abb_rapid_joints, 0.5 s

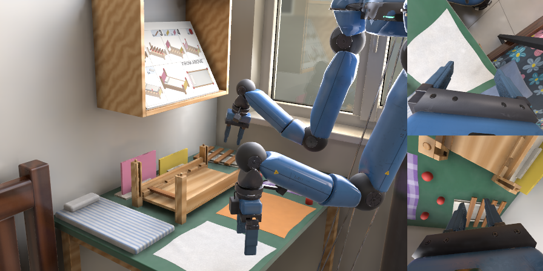R joints 34 6 120 -2 -112 62, 411 -451 884, 17 -16 -97, 98 -11 19, 42. L joints 0 10 104 0 -115 0, 486 219 831, 0 0 -100, 0 100 0, 94. Torso joints 641. Base. Camera 706 1154 1399, -11 -95 -29, -99 10 2
T_ROB_R: MoveAbsJ [34.4,5.9,119.5,-2.2,-112.0,61.5], vmax, fine, tool0;
T_ROB_R: g_MoveTo 42.4;
T_ROB_L: MoveAbsJ [0.5,10.5,104.3,0.0,-114.8,-0.5], vmax, fine, tool0;
T_ROB_L: g_MoveTo 94.0;
Set_torso [640.6];
Set_base [0.0,0.0,0.0];

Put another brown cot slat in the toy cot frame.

T_ROB_R: MoveAbsJ [46.7,9.5,110.1,0.5,-111.1,68.3], vmax, fine, tool0;
T_ROB_L: MoveAbsJ [0.4,10.5,104.3,0.0,-114.8,-0.4], vmax, fine, tool0;
